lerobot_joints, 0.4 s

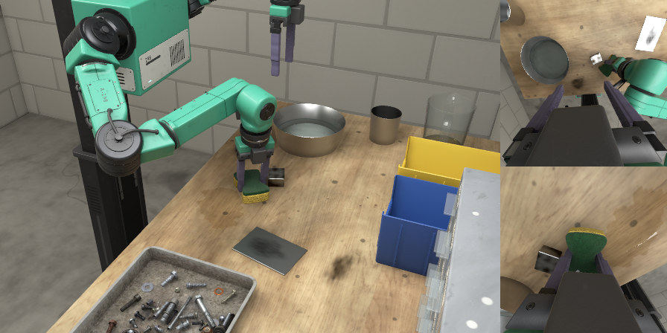R joints 43 41 -58 117 66 -99 114, 401 -105 921, -10 10 -99, -76 -65 1, 44. L joints 119 25 -90 100 118 -97 77, 424 21 1186, 0 0 -100, 0 -100 0, 80. Torso joints 829. Camera 795 -1027 1620, -33 77 -54, 92 40 0
{"right_j1.pos": 42.8, "right_j2.pos": 40.5, "right_j3.pos": -58.2, "right_j4.pos": 116.7, "right_j5.pos": 65.7, "right_j6.pos": -99.3, "right_j7.pos": 113.8, "right_grip.pos": 55, "left_j1.pos": 118.6, "left_j2.pos": 24.6, "left_j3.pos": -89.6, "left_j4.pos": 100.0, "left_j5.pos": 117.9, "left_j6.pos": -97.4, "left_j7.pos": 77.3, "left_grip.pos": 100, "t1.pos": 829.5}

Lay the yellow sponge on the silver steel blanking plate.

{"right_j1.pos": 49.9, "right_j2.pos": 44.0, "right_j3.pos": -56.0, "right_j4.pos": 116.5, "right_j5.pos": 74.3, "right_j6.pos": -103.0, "right_j7.pos": 105.2, "right_grip.pos": 52, "left_j1.pos": 118.8, "left_j2.pos": 24.5, "left_j3.pos": -89.4, "left_j4.pos": 99.8, "left_j5.pos": 118.1, "left_j6.pos": -97.6, "left_j7.pos": 77.3, "left_grip.pos": 100, "t1.pos": 827.9}
